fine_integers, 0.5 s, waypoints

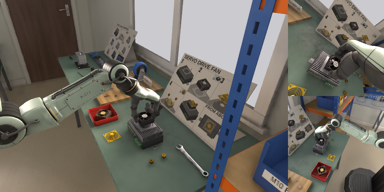R 626 -50 104, -1 -1 -100, 98 -21 -1, 55, tips 20 17 149, 31 90 150, 8 91 150, -13 52 68. Camera 185 -560 592, 56 66 -50, 76 -65 0
62579,-5042,10400,-24431,-19727,230,5465,2007,1670,14889,3063,9039,14983,832,9050,14979,-1339,5154,6772

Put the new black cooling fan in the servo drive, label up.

62533,-4992,9235,-24434,-19727,223,3995,2146,3615,14661,2973,8001,14812,741,8148,14692,-1335,5073,6821
